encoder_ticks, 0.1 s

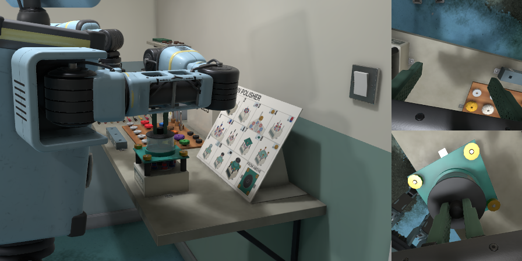R joints 97 8 -84 98 -92 96 29, 378 39 183, 0 0 -100, 87 -49 0, 19. L joints 128 64 -110 128 103 -87 48, 340 281 227, 0 0 -100, 25 97 0, 99. Torso joints 509. Base. Camera -271 -1024 529, 57 78 -27, 81 -59 1
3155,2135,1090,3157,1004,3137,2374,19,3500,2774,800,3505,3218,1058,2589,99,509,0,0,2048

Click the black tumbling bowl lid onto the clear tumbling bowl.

3154,2135,1090,3157,1004,3136,2374,29,3499,2774,800,3504,3218,1058,2589,99,509,0,0,2048
